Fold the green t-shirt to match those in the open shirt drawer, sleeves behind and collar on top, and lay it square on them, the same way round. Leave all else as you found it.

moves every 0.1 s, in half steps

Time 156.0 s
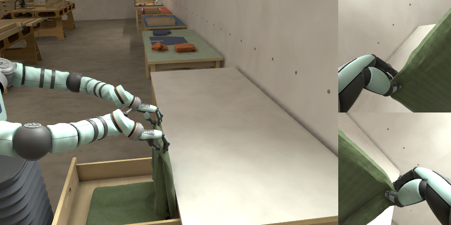C526 R491645462531595505594469513000t520536603i518551606m506547605e413593397 L484646514530595504406531488002t508466603i518452606m500450606e388611554

R479514498 L479512498
R479514498 L479512498e494508508
R478514495 L477514499e494506508
R477514496 L477516499e494510508
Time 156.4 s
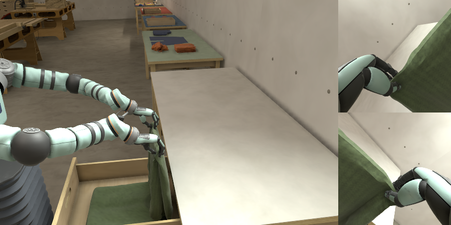C526 R487649461531595505594469513000t520536603i518551606m506547605e412595395 L480649513530595504406531488002t508466603i518452606m500450606e386613557

R477516496 L477516496
R477516496 L477516496
R479514498 L479514498
R478518495 L477516499
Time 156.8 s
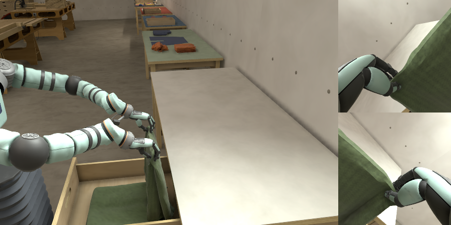C526 R483653461531595505594469513000t520536603i518551606m506547605e412598392 L476653513530595504406531488002t508466603i518452606m500450606e384616559

R475518495e498508496 L476518498
R474520496 L474522496
R473522495 L471522497
R471522497 L471522497
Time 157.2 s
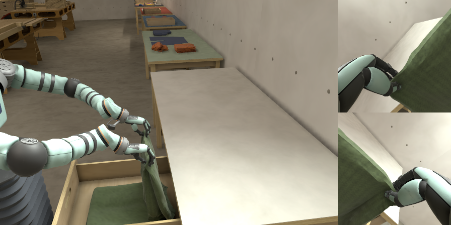C526 R477659460531595505594469513000t520536603i518551606m506547605e411600390 L470659512530595504406531488002t508466603i518452606m500450606e381620560

R473522495 L473522495
R473522495 L474522496
R474520496 L474520496
R473522495 L471522497
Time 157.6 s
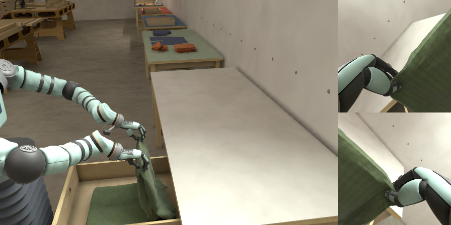C526 R472664459531595505594469513000t520536603i518551606m506547605e410604388 L464664511530595504406531487002t508466603i518452606m500450606e378624562

R471524497 L471522497e488512505
R470524495 L470524498e488512505
R470524495 L469524497e486516504
R471526494 L470526495
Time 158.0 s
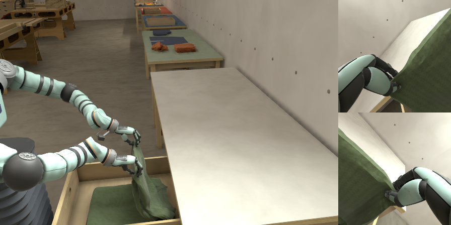C526 R465670459531595505594469513000t520536603i518551606m506547605e408609387 L458671511530595505406531487002t508466603i518452606m500450606e374627563

R471524494e494516498 L471524497
R470524495e494514500 L471524497
R471524497 L470524495
R470526495 L469526497
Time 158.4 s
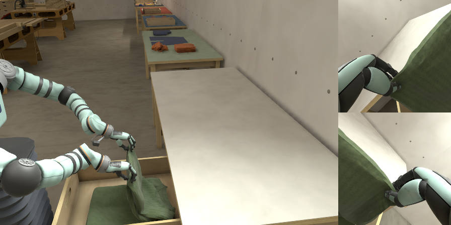C526 R459677458531595505594469513000t520536603i518551606m506547605e406612386 L452677510530595504406531488002t508466603i518452606m500450606e371631564

R470526495 L469526497
R470524495 L470524495
R470524495 L471524497
R470526495 L471524497
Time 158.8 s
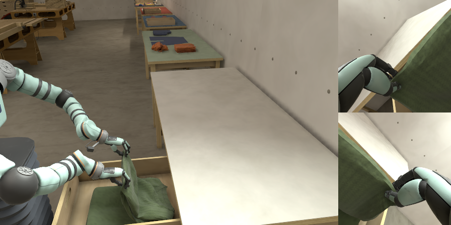C526 R453683457531595505594469513000t520536603i518551606m506547605e404618385 L446683509530595505406531487002t508466603i518452606m500450606e366636564

R471524497e493518502 L470526495
R471526497e493516502 L470526495
R473524495e490520499 L471524497
R471524494e488520498 L471524497
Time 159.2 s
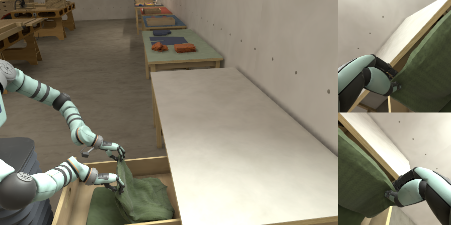C526 R448688456531595505594469513000t520536603i518551606m506547605e402622384 L440688508530595505406531488002t508466603i518452606m500450606e362640564

R473522495e490520499 L471522497
R474520496e492518501 L474520496
R477520496 L476520498
R477520496 L476518498e490506499
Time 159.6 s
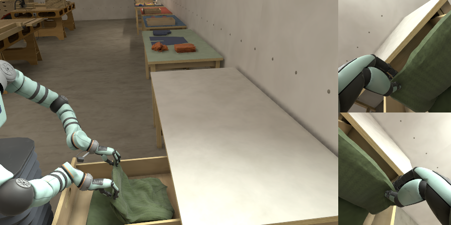C526 R442694455531595505594469513000t520536603i518551606m506547605e399626384 L435694507530595505406531488002t508466603i518452606m500450606e359643564

R474520496 L476518498e490506499
R475518495 L476520498e488508498
R477518496 L477520496
R479518498 L479518498
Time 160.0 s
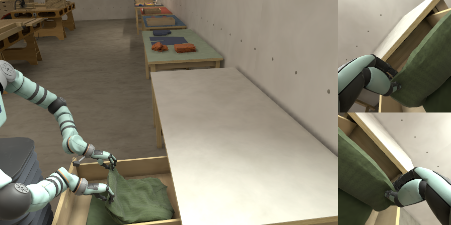C526 R437699455531595505594469513000t520536603i518551606m506547605e397630384 L430699507530595505406531488002t508466603i518452606m500450606e356644563

R486510498 L486510498
hold
R498498499
hold
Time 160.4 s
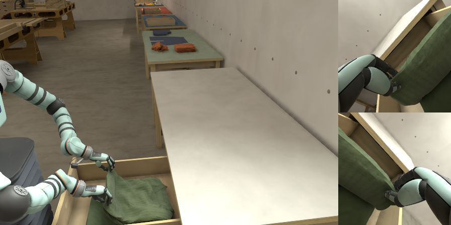C526 R435701454531595505594469513000t520536603i518551606m506547605e396631384 L428701506530595505406531488002t508466603i518452606m500450606e355645563

hold
hold
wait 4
R491504498 L490504499
R483510499499502502500 L483510499499500502500
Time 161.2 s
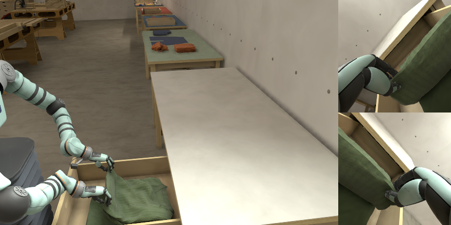C526 R434702454530595504594469513000t520536603i518551606m506547605e395632384 L426702506530595504406530487002t508466603i518452606m500450606e354646563

R479512498499502504500 L480512499
R480514496 L480514499500500503500
R481514494500500503500 L479514498499500504500
R481512497e499504502 L480514496
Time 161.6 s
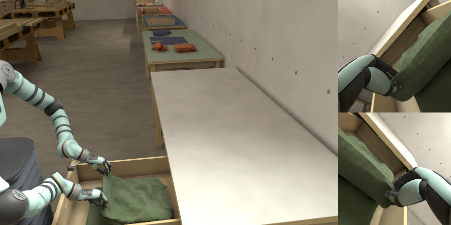C526 R430706454528596504595472513000t520536603i518551606m506547605e393634383 L423706506528596504405528487002t508466603i518452606m500450606e352647563

R481512497500500503500 L481512497500500503500
R480512496 L481512497
R480512496500500503500 L480512499500500503500e496502499
R480512496499500504500 L480512499e497500500
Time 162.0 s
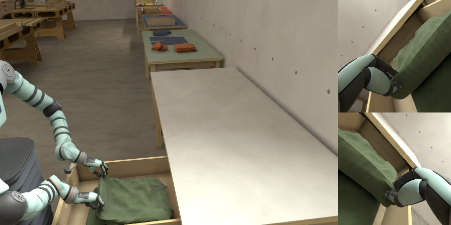C526 R425709453526597504596474513000t520536603i518551606m506547605e392636383 L418709505526597504404526487002t508466603i518452606m500451606e350649563

R481512497 L481510497499500502500
R481512497499500502500 L480510496499500504500
R481510497500500503500 L481510497
R484508497500500503500 L483510499500500503500
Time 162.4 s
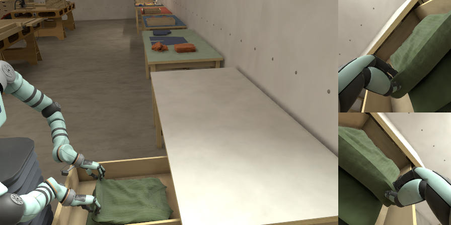C526 R422712453524597503596476513000t520536603i518551606m506547605e391638383 L415712505524597503404524487002t508466603i518452606m500451606e348649562

R484508497500500503500 L483508499
R484508497500500503500 L483508499499500502500
R484508497500500503500 L484508497499500504500
R484508497499500502500 L486508498
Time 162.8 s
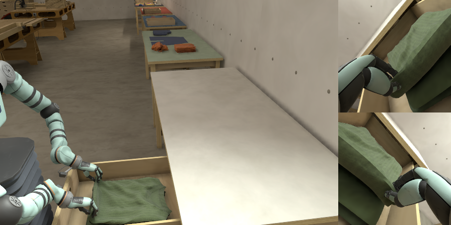C526 R418715452521598503597478513000t520536603i518551606m506547605e389639383 L411715504521598503403521487002t508466603i518452606m500451606e346650562

R491504498499500502500
hold
hold
hold
hold
hold
hold
L497498500
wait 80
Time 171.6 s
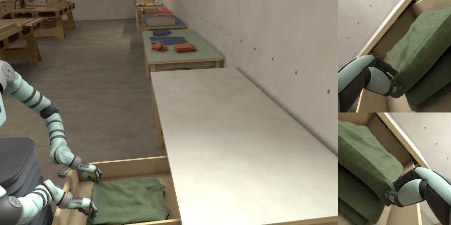C526 R418715452521598503597479513001t520536603i518551606m506547605e389640383 L410715504521598503403521487002t508466603i518452606m500451606e346651562

R496502499501500498500 L494500500500500497500
R493506499501500496500 L493504499
R493506499500500494500e498506506 L493506499501500496500
R493506499501500496500 L494508500501500496500
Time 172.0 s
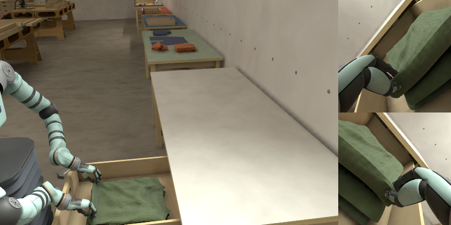C526 R417717452523597503596477513001t520536603i518551606m506547605e388641384 L409717504523597503403523487002t508466603i518452606m500451606e345652562

R493506499501500496500 L494506500501500496500
R494506498501500496500 L494504500500500494500
R494504498501500496500 L493506499500500494500i498526486
R493504499501500496500 L494506498501500496500
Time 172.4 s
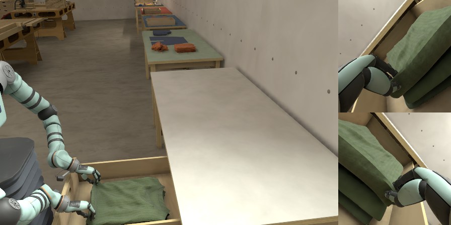C526 R416719452526596504596474513001t520536603i518551606m506547605e386642384 L409719504526596503404526487002t508466603i518452606m500451606e343653561

L496502499
L497498500
hold
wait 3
R500498500
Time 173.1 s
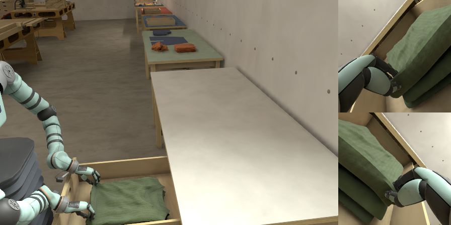C526 R416719452527596504595472513001t520536603i518551606m506547605e386643384 L408719504527596504405527488002t509466603i518452606m500451606e343653560

hold
hold
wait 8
R496496499t498529483i498474487 L496498499t509468482i498524487
R493496499t496517492i499483493m498493496 L493498499t506479491i499515493m504510495
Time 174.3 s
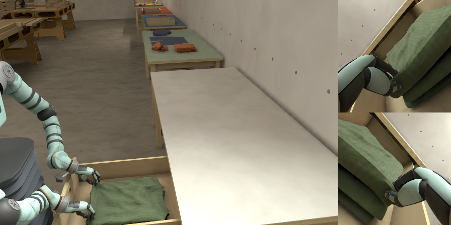C526 R416719452527596504595473513001t520536603i518551606m506547605e386643384 L408719504527596504405527488002t509466603i518452606m500451606e343653560

R490496499499502502500t494497500i500497498m498503499 L490496499499500502500t504501499i500500498m503500498e503496503
R490496499t493493501i500499499m498503500 L490494499500500503500t504504501i499499500m502501499
R490494499499500504500t492487501i500506499m499509500 L490494499499500504500t503510501i498493500m501495499
R490492499t494492501i500503500m499505501 L490492499499500504500t502506501i498496500m501497500
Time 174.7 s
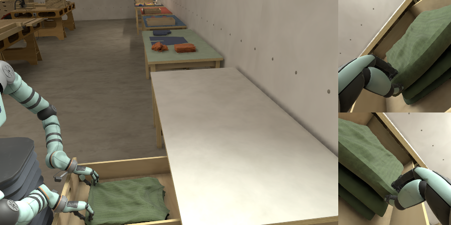C526 R414719452525597503596475513011t514528604i518551605m504551605e385643384 L406719504525597503404525487010t512472604i518449606m503449605e343652561

R490490499500500506500t496489501i500508500m500508501 L490490499499500504500t501510500i499491499m501491499
R488488498500500506500t500497500i500503500m500503500 L488488498500500506500t500502500i500498500m500498500
R486482498500500506500t501494500i500507500m500507500 L487484497500500506500t500506500i501494500m500494500
R484478497499500507500t502500500i500501500m500501500 L484478497499500507500t500502500i501498500m500498500
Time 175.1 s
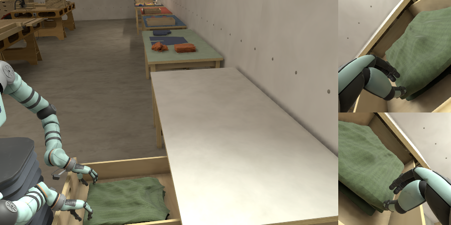C526 R412717452522598503597478513024t511520605i518557605m503557605e385642382 L404717503521598503403522487022t513478605i517443605m504444605e342652562

R487472497498500509500t501495500i500506500m500506500e512484489 L486470498498500509500t500507500i500492500m500492500
R488466498498500509500t501498500i500502500m500502500e515482489 L487464500498500509500t500502500i500498500m500498500
R491462498498500509500t500493500i500507500m500507500e510484488 L490464499501500508500t500506500i500494500m500494500
R496462499499500507500t500498500i500501500m500501500e509484489 L496464499499500507500t500502500i500499500m500498500
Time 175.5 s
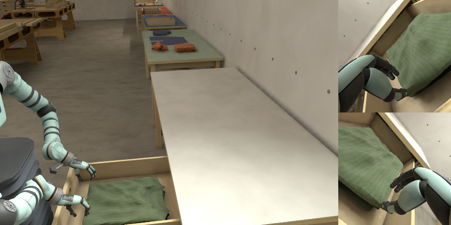C526 R409711451515599502598485513033t513517605i518562605m503562605e387639379 L401711503515599502402515487032t513483605i518438605m504438605e341651565

R497464500500500506500t500494500i500506500m500506500 L498464499499500507500t500507500i500494500m500493500
R497464500499500507500t500498500i500502500m500501500 L498462499499498507500t500502500i500499500m500499500
R500454500498500509500t500494500i500506500m500506500 L501452498499498507500t500507500i500493500m500494500e512492508
R504444501497500510500t500498500i500501500m500501500 L504442501499500510500t500502500i500498500m500499500
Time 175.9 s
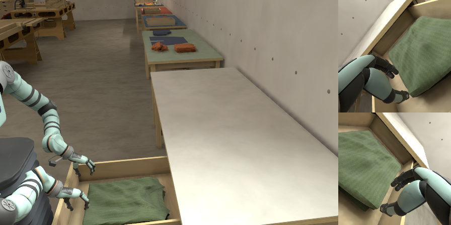C526 R408701451509600502599491513043t512511605i518567605m503567606e389635377 L401701503509600501401509486042t513488605i518433605m504433605e342649567

R507438501498500512500t500493500i500506500m500506500e523466491 L507440501500500513500t500507500i500493500m500493500
R507436501498500512500t500498500i500502500m500502500e525462492 L507438501498500512500t500502500i500498500m500498500
R507438501498500512500t500493500i500507500m500507500e522464495 L507438501498500512500t500507500i500493500m500493500
R507438501498500512500t500498500i500502500m500502500e522464495 L507438501500500513500t500502500i500498500m500498500
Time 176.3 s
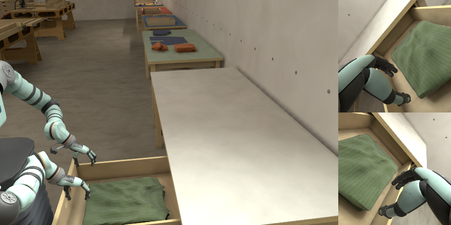C526 R410688451500600500599500513053t512507605i518572605m503572606e394628375 L403688503499600500401499487053t513493605i518428605m504428605e346647567

R509438502498500514500t500493500i500507500m500507500e524460497 L510438501500500513500t500507500i500493500m500493500
R514436502498500514500t500497500i500503500m500503500e524456499 L514436502498500514500t500503500i500497500m500497500
R517436501498500514500t500492500i500508500m500508500e524452499 L517436501498500514500t500508500i500493500m500492500
R516436503498500514500t500496500i500503500m500503500 L519438503498500514500t500503500i500497500m500497500
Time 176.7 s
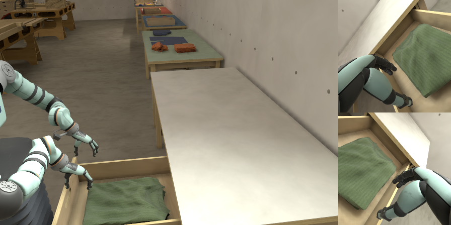C526 R412676451491600499599509513063t512501605i518577606m503577606e399618375 L405676503490599499401490487063t513498605i518422606m504423605e353645565

R517436504498500514500t500492500i500507500m500508500 L517438501498500514500t500508500i500493500m500493500
R517436504497500516500t500496500i499503500m500504500 L516436503498500514500t500504500i500497500m500497500
R517436501496500515500t500493499i500507499m500508500 L516436503498500514500t500508499i500493499m500492500
R514440502497500513500 L514440502498500514500
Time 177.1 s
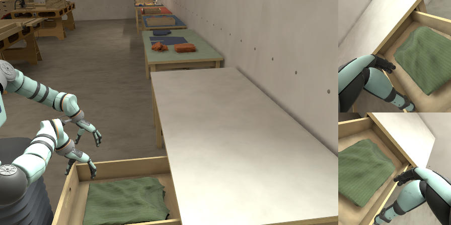C526 R417661452478597497597522513080t512493604i518585605m503585606e404607375 L409661504478598497403478487079t513507604i518415605m503415605e363639564

R507464501t501497499i500504499 L507464501m500495500
R501486498500500503500 L502486501
hold
Rt500499500
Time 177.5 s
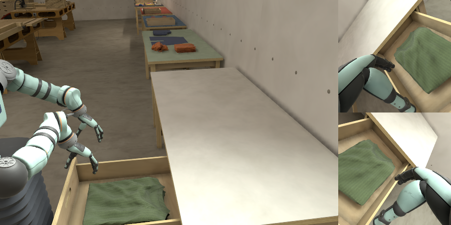C526 R418656452474597497596526513081t513490603i518589604m503589606e405603375 L411656504474597497404474487081t512510603i518411604m503411605e367634565

hold
R499498502 L498498499
L498500499
hold
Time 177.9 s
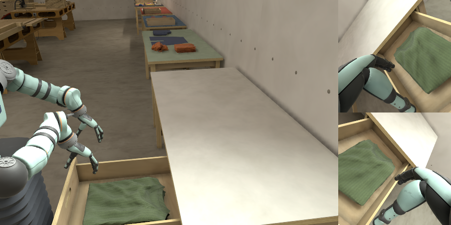C526 R418656452474597497596526513081t513489603i518589604m503589606e405603376 L411657504475597497404474487081t512510603i518411604m503411605e367634565

hold
hold
hold
hold
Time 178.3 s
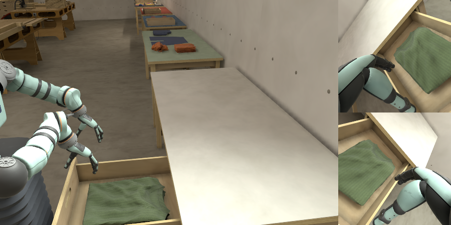C526 R418656452474597497596526513081t513489603i518589604m503589606e405603376 L411656504475597497404474487081t512510603i518411604m503411605e367635565

hold
hold
hold
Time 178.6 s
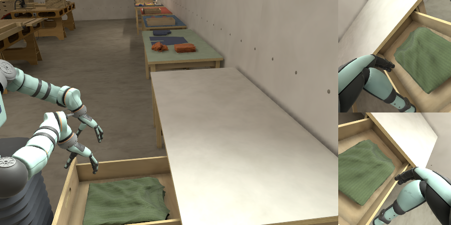C526 R418656452474597497596526513081t513489603i518589604m503589606e405603376 L411657504475597497404474487081t512510603i518411604m503411605e367635565

hold
hold
hold
hold
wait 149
done
